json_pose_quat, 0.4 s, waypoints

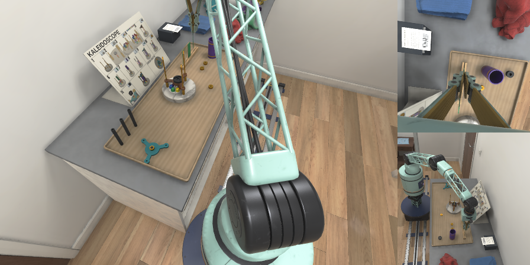R 957 -502 163, 1 0 -100, -87 -50 -1, 2. Base. Camera 38 166 718, 46 -35 -82, -61 -79 0
{"arm": {"position": [0.957, -0.502, 0.163], "rotation": [0.001, -0.866, 0.500, -0.004], "gripper": 0.002}, "base": [0.000, 0.000, 0.000]}

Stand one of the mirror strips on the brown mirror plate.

{"arm": {"position": [0.937, -0.478, 0.248], "rotation": [-0.002, -0.899, 0.437, -0.001], "gripper": 0.000}}
